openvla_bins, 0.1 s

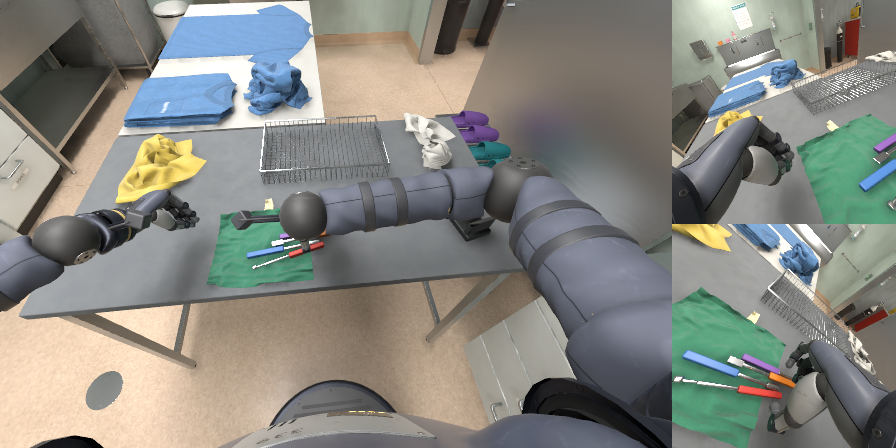R -66 19 638, 1 59 81, -6 -81 59, 37, tips 15 10 116, 15 82 115, 6 44 75, -10 40 67, -21 39 60. L -318 -6 620, 35 35 87, 10 91 -40, 0, tips 14 -43 123, 22 -52 126, 4 -50 125, -13 -51 122, -27 -53 109. Base. Head -6 54. Camera 1438, 0 -58 -81

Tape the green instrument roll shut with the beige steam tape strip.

124 129 128 128 127 126 63 128 132 128 128 125 128 128 128 128 128 128 128 128 128 128 128 128 128 128 128 128 0 128 128 128 128 128 128 128 128 128 128 128 128 128 128 128 128 128 128 128 128
